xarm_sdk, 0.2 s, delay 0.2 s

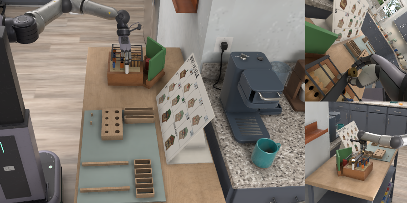R 82 -605 976, 1 0 -100, -100 2 -1, 25, tips 13 20 105, 21 58 105, 5 57 105, -9 36 47. Base. Camera -1289 -403 1897, 74 -19 -65, -19 -98 6
arm.set_servo_cartesian([82.3, -605.0, 975.7, -179.5, 0.1, -91.0])
arm.set_gripper_position(264)
arm.move_thumb(12.8, 20.0, 104.5)
arm.move_index(20.6, 57.9, 105.1)
arm.move_middle(4.9, 57.5, 105.3)
arm.move_ring(-9.0, 36.0, 46.6)
base.move(0.0, 0.0, 0.0)

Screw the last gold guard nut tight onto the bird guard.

arm.set_servo_cartesian([82.9, -604.8, 977.3, -180.0, -0.1, -41.7])
arm.set_gripper_position(369)
arm.move_thumb(12.8, 15.4, 104.5)
arm.move_index(20.6, 63.0, 105.1)
arm.move_middle(4.9, 63.5, 105.3)
arm.move_ring(-8.5, 35.0, 52.9)
